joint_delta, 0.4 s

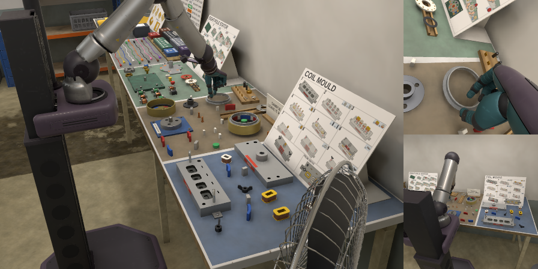R joints 5 49 24 97 39 9 -78, 582 191 63, 0 0 -100, 69 72 0, 10, tips 15 29 124, 15 64 125, 7 44 75, -10 40 66, -22 39 60. Torso joints 694. Base. Camera 46 -1335 706, 26 85 -46, 95 -32 -4

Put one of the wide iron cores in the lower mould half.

R489473490525517481528499t500500500i499500500m500499500r500500500l500500500 B500500500
